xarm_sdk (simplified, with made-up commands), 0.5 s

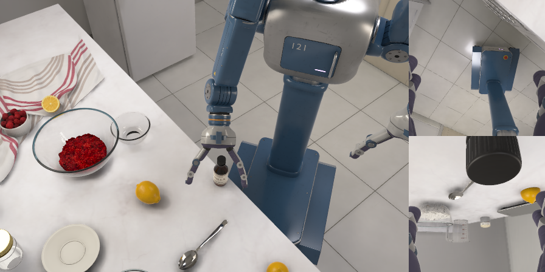R 565 -145 1015, 68 21 -70, -29 96 0, 126, tips 0 -75 146, 12 74 147, -12 74 147. L 547 225 1241, 0 0 -100, 0 -100 0, 126, tips 0 75 145, 12 -74 147, -12 -74 147. Camera 1126 28 1887, -61 -23 -76, -34 94 0
right.set_servo_cartesian([564.7, -145.3, 1014.7, -179.6, 45.5, -162.7])
right.set_gripper_position(850)
right.move_thumb(0.0, -74.9, 145.6)
right.move_index(11.5, 73.7, 146.7)
right.move_middle(-11.5, 73.7, 146.7)
left.set_servo_cartesian([546.9, 225.3, 1240.8, -180.0, 0.2, 0.0])
left.set_gripper_position(850)
left.move_thumb(0.0, 75.2, 145.4)
left.move_index(11.5, -74.1, 146.5)
left.move_middle(-11.5, -74.1, 146.5)

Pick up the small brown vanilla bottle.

right.set_servo_cartesian([559.7, -139.5, 1014.5, -181.1, 46.4, -162.3])
right.move_index(11.5, 73.6, 146.8)
right.move_middle(-11.5, 73.6, 146.8)
left.set_servo_cartesian([547.2, 225.4, 1240.7, -180.0, 0.1, 0.0])
